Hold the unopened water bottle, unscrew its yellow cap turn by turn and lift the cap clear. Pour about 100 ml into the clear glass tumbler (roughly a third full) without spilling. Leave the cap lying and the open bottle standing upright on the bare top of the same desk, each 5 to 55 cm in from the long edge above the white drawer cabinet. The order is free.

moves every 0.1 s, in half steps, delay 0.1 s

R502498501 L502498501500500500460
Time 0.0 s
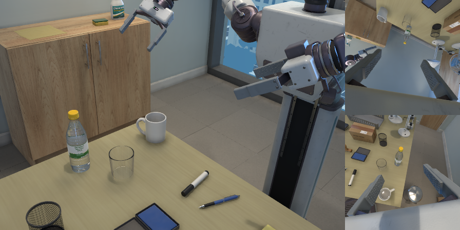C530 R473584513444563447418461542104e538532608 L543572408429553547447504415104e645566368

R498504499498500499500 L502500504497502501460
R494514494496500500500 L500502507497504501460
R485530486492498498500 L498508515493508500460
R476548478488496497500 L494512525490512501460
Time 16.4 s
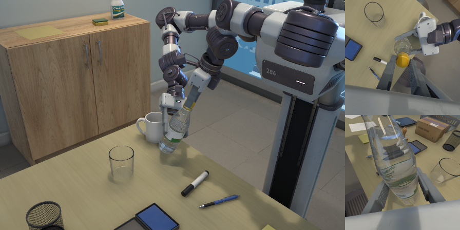C530 R508651473501551414406471482061e503587592 L517622473468593518532493595030e570546410

L504496500517452492500
L505494499
L505492499503494499500
hold
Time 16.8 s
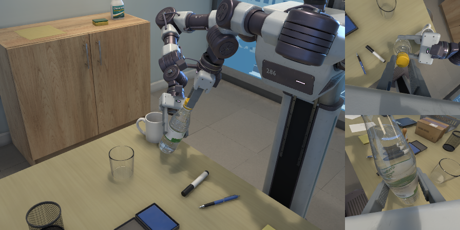C530 R508651473501551414406471482061e503587591 L518621473468593518510484598030e570546409

hold
hold
L505492499
L508486498
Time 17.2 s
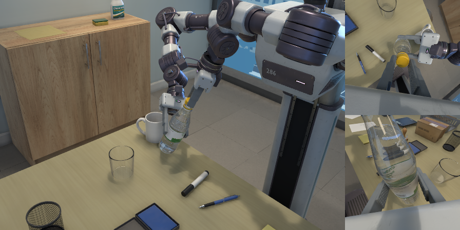C530 R509651473501551414406471482061e503587591 L518621473468593518510484598030e571546409

L517476492499502502500
R502496501 L527472486498506499500
R495496501502500501500 L543478475497512498500
R486496501 L560492464494518494500
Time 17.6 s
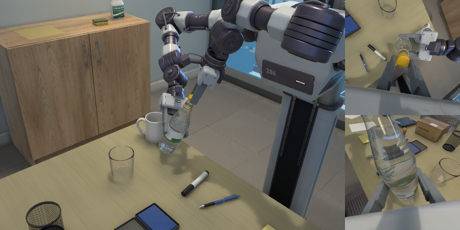C530 R508651473501551414406471482061e503587591 L522616471469593518513485598030e574543406

R470498503504502505500 L577514451490524494500e543482460
R456500504506504506500 L589532442487530490500e548478459
R439500505506504509500 L594544438486536489500e548490456
R424500505508506510500 L593550439487536487500e539512456
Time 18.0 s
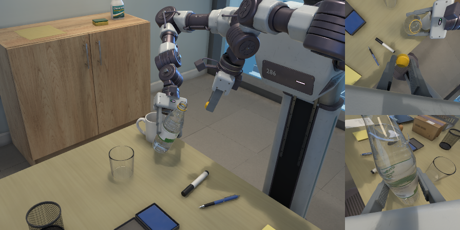C530 R500651473498554416407469482061e503586591 L537621461477596516530491595030e583540398

R409502508511506513500 L580562441486536489500
R403502506512506514500 L559572449486534489500
R395502507512508514500 L534590460487532490500
R394502508513508513500 L510600468489528491500
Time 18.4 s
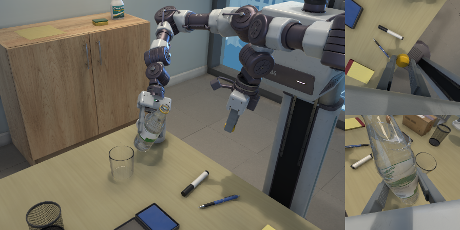C530 R482653474490560421409463483061e501586589 L548634451487598512550496586030e585547392

R394500508513508513500 L494610475488526493500
R397500508512506514500e480502471 L483612478488526493500e458576519
R397500508512508514500 L481616481488526493500e458576523
R399500509511508513500 L481614481490526494500e462576528
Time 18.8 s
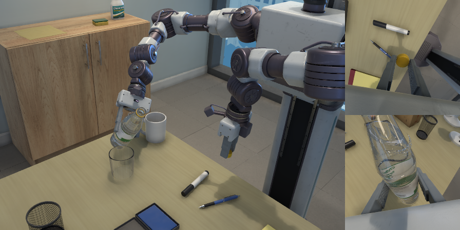C530 R462654476482565426411457484061e498587584 L545656446495600507564498576030e578561395

R404498507512508512500 L486608484489524495500e467572524
R416498507510506511500 L491598488490522497500e471566529
R431496505510504511500 L495582492492518498500e477556526
R446498505506504509500 L500564496495514497500e487554518
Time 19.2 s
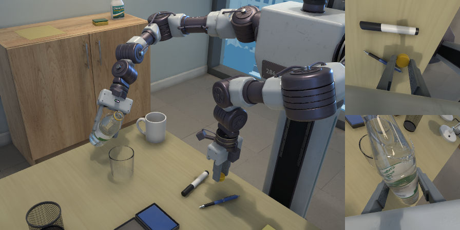C530 R445655477474569432414452484061e494588578 L543675444499600501575500566030e573574400

R464496502505504508500 L501542498e493544512
R477496503 L503528499498504499500
R492494502 L502514501499502502500
L503506502
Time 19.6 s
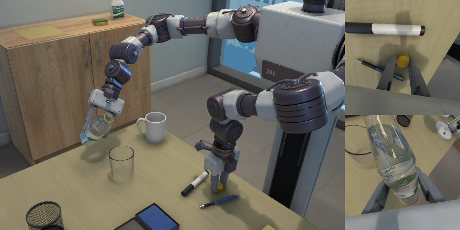C530 R439655477471569434415450484061e493589576 L543681444500600500578500563030e572580401

L503504502
R503496499
hold
hold
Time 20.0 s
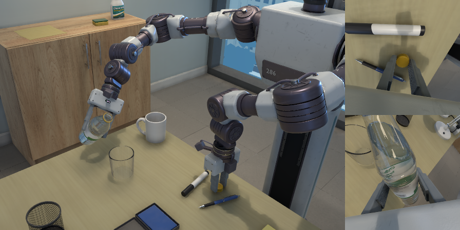C530 R439655477471569434415450484061e493589576 L543681444500600500578500563030e572580401

hold
hold
hold
hold
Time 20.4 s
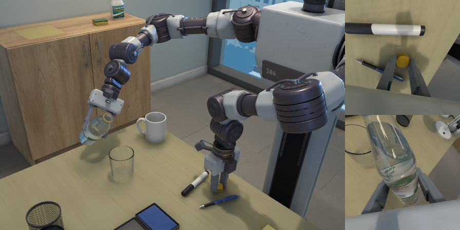C530 R439655477471569434415450484061e493589576 L543681444500600500578500563030e572580401

hold
hold
L503498499500500500500
hold
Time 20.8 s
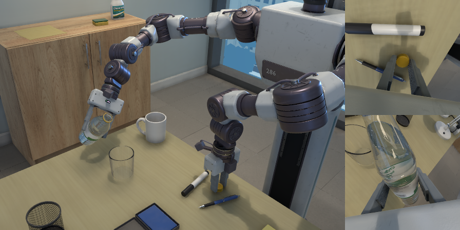C530 R439655477471569434415450484061e493589576 L543681444500600500578500563030e572580401

hold
hold
R504496500502500504500 L502498501500500500514
R504498500506500506500
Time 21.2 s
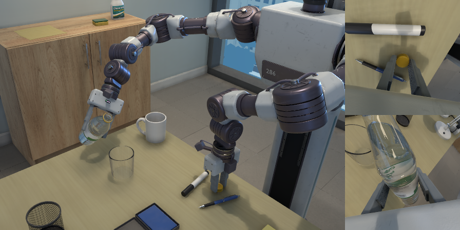C530 R439655477471569434415449484061e493589576 L543681443500600500578500563030e572580401

R505502499510500511500
R507504497512500514500
R508506495516500519500
R507508497520500521500 L504498500
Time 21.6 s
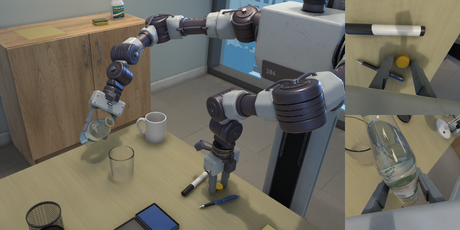C530 R440657477465572440420444480061e492589574 L543681444500600500578500563044e572580401

R502508501521500522500 L504494500
R500510504521500522500 L504488500
R498510508518500520500 L504472500501500503500
R498508508516500517500 L506456501500500504500
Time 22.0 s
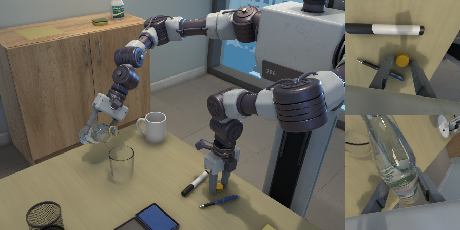C530 R439659477455574450428436472061e491591571 L543679444500600500578500563044e572578401

R498504508513500513500 L511442502498500511500
R499498506510500511500 L515436502497500520526
R499496506506500509500 L522436502497500528500
R500494504505500508500 L527438502495500535500
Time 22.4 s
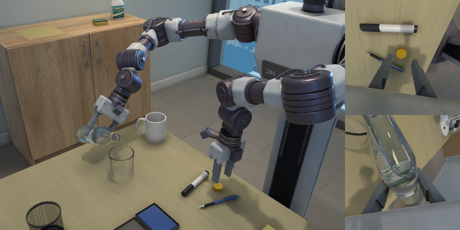C530 R438661478449573455433434467061e491591570 L545668444489599498577510563052e575571397

R501492503506500506500 L527446505495500535500e516460486
R501492503506500506500 L523454505497500531500e504458500
R499492502504500505500 L517468503498500522500e498462508
R501492503504500505500 L512478503498500515500e494470510
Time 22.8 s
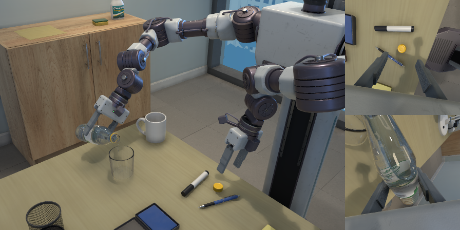C530 R437660479447573457435433465061e491591569 L549659445469595496574527562070e577563396

R501490503505500508500 Le495484509
R501490503505500508500
R501490503506500506500
R501488503504500505500
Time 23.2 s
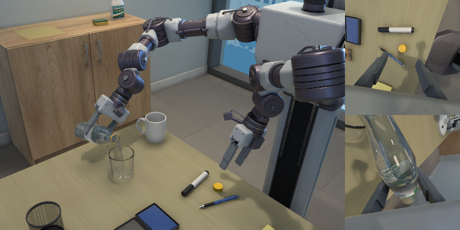C530 R437660480444573460438431463061e490591569 L549658445466594495573529562070e576561397

R502488501504500505500
R502488501505500508500
R502490501506500506500
R502490501506500506500
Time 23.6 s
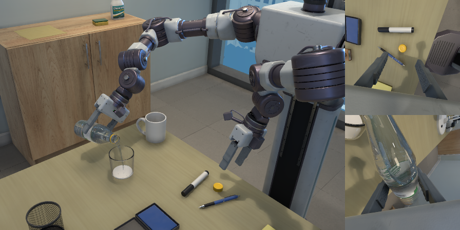C530 R436658480442572462440430460061e490591568 L549658445466594495573529562070e576561397

R501490503506500506500
R501488503505500508500
R502486504503500507500 L504498500
R503486502504500505500
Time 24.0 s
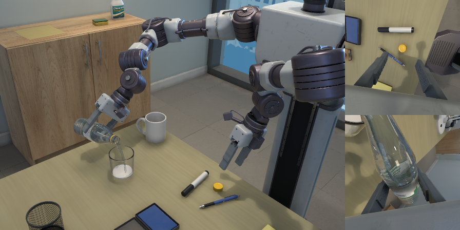C530 R436657480439571464443430458061e490591567 L549658445466594495573529562070e576561397

R503486502504500505500
R503486499506500506500
R502488501504500505500
R503490499502500504500
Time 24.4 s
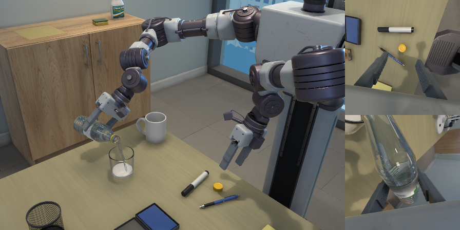C530 R436656480437570466445429456061e489590566 L550658445466594495573529562070e576561397

hold
hold
R503496502502500501500
hold
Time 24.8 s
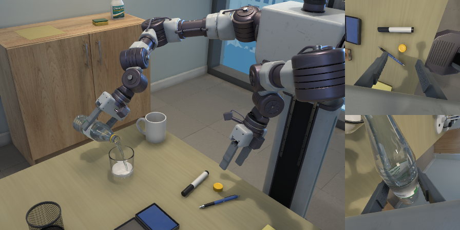C530 R436655480437570467445429456061e489590566 L550658445466594495573529562070e576561397

hold
hold
hold
R505496499498500499500
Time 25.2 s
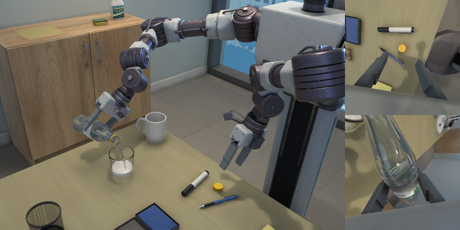C530 R436656480437570467445429455061e489590566 L549658445466594495573529562070e576561397

R507502497494500494500
R507508497489500491500
R508514495483500485500
R511514493479500480500
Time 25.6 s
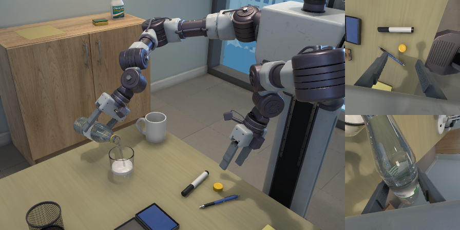C530 R437658480441572463441430459061e490591568 L550658445466594495573529562070e576561397

R515510490475500476500
R516502489475500476500
R516492489473500474500
R513482489474500473500
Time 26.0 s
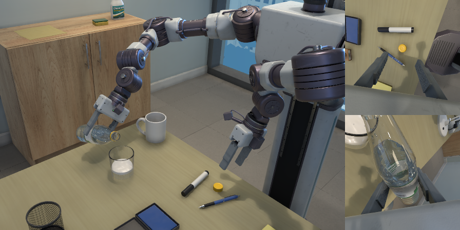C530 R439659478453573451430435470061e491591571 L549658445466594495573529562070e576561397

R511478493474500473500
R507476497476500474500
R503478502477500477500
R499480506479500480500
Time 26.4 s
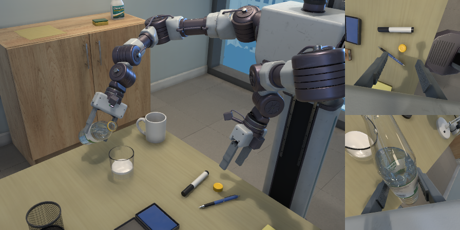C530 R440656477466572439419445480061e492589574 L550658445466594495573529562070e576561397

R500486504485500486500
R500490504491500492500
R502492501
hold
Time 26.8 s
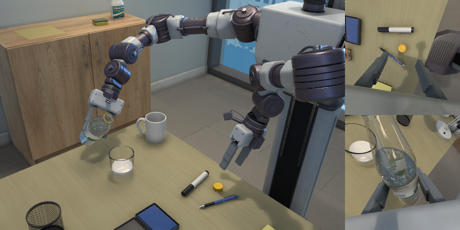C530 R439655477471570434415450484061e493589576 L549658445466594495573529562070e576561397

hold
hold
hold
hold
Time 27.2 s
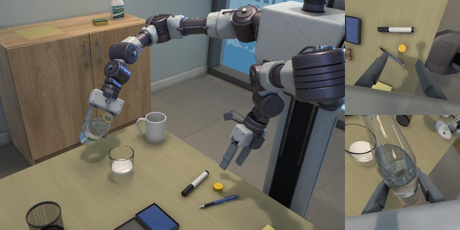C530 R439655477471570434415449484061e493589576 L550658445466594495573529562070e576561397

hold
hold
hold
hold
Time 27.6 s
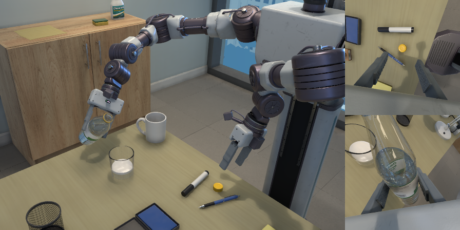C530 R439655477471570434415449484061e493589576 L550658445466594495573529562070e576561397

hold
hold
R503494499497500498500
R504494498492500493500
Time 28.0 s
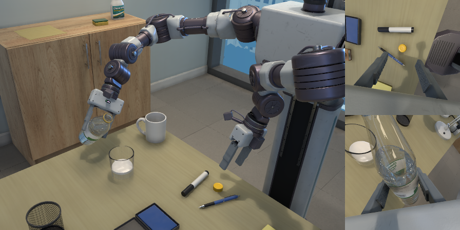C530 R439655477471569434415450484061e493589576 L550658445466594495573529562070e576561397

R507492497487500487500
R508490495482500480500
R510488495478500475500
R510486492473498472500
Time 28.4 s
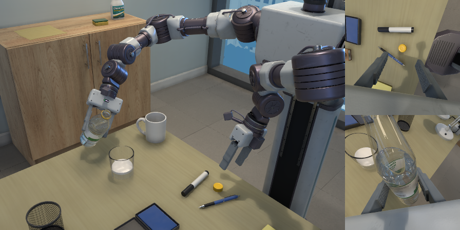C530 R440654476480565427409459489061e493590576 L550658445466594495573529562070e576561397

R512486491471498471500
R510486492469498470500
R510486492471500471500
R510486492469500470500
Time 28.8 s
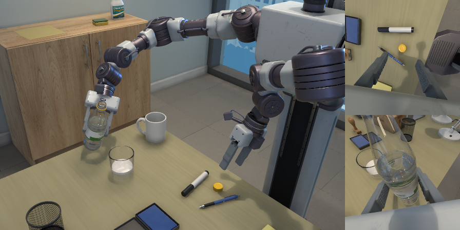C530 R441652475492552415403476494061e494593575 L550658445466594495573529562070e576561397

R511488490471500471500
R511492490473498472500
R510502492477498477500
R509514494481500481500
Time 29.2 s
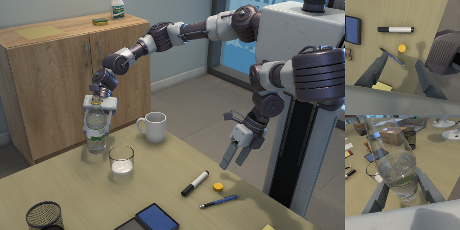C530 R443651473502537407400494496061e494599572 L550658445466594495573529562070e576561397

R507528497488500488500
R505534499494500494500
R503530499497500498500
R503522499
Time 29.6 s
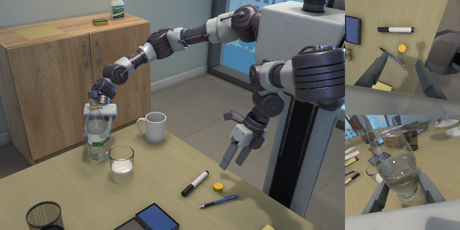C530 R443658472504532405400500496061e495604569 L549658445466594495573529562070e576561397

R503512499
hold
R503498502
hold
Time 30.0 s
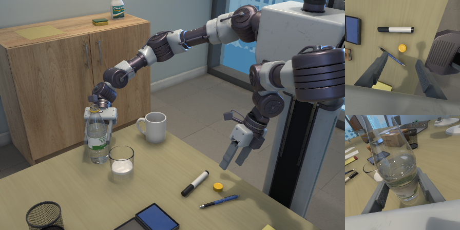C530 R443660472503531405400500496061e495605568 L550658445466594495573529562070e576561397

hold
R504500500501500498515
hold
hold
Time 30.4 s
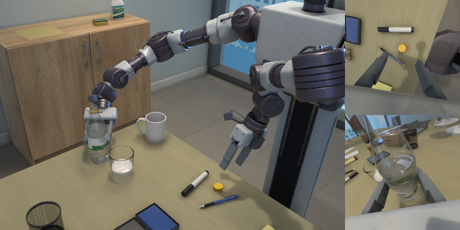C530 R443660472504531405400500496069e495605568 L550658445466594495573529562070e576561397

hold
hold
hold
R501496505500500500528
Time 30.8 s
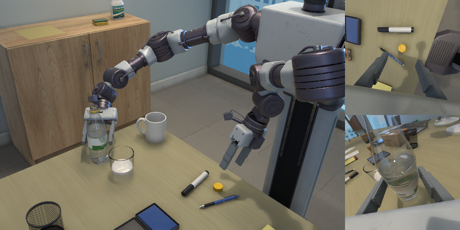C530 R443660472504531405400500496076e495605568 L550658445466594495573529562070e576561397

R501492517
R500486538
R501478559
R501468575
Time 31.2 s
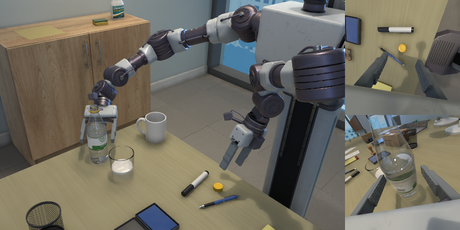C530 R443658478504532405400501496100e496603572 L550658445466594495573529562070e576561397

R500456584
R500446584
R501438575
R502442562
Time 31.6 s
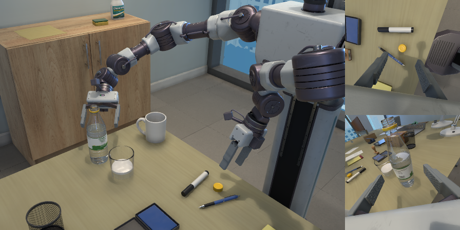C530 R442649494503532405400501497104e499595582 L550658445466594495573529562070e576561397

R502456543
R503472525
hold
hold
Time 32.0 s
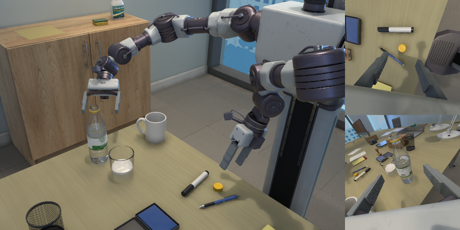C530 R442643500504532405400501496104e500591586 L550658445466594495573529562070e576561397

hold
hold
hold
hold
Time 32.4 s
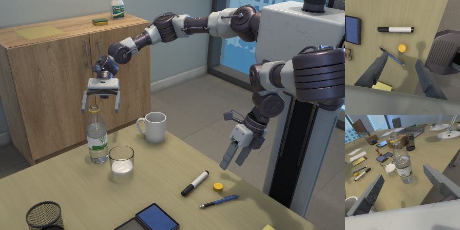C530 R442643500504531405400501496104e500591586 L550658445466594495573529562070e576561397

R504498500
hold
hold
hold
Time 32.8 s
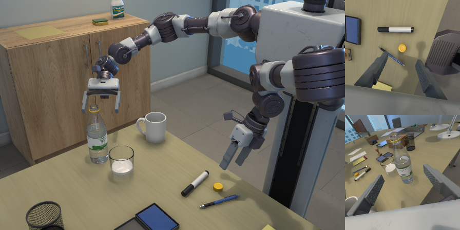C530 R442643500504531405400501496104e500591586 L550658445466594495573529562070e576561397

hold
hold
hold
hold
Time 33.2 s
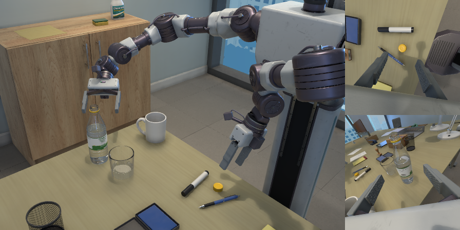C530 R442643500504531405400501496104e500591586 L550658445466594495573529562070e576561397

hold
hold
hold
hold
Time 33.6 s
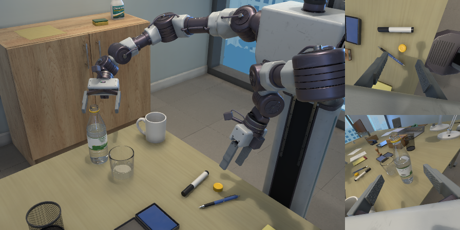C530 R442643500504531405400501496104e500591586 L550658445466594495573529562070e576561397

hold
hold
hold
hold
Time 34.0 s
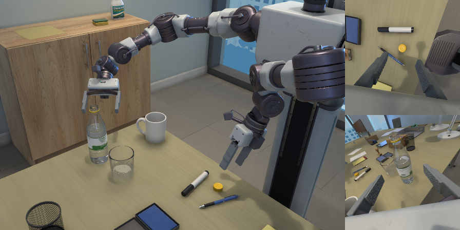C530 R442643500504531405400501496104e500591586 L550658445466594495573529562070e576561397

done
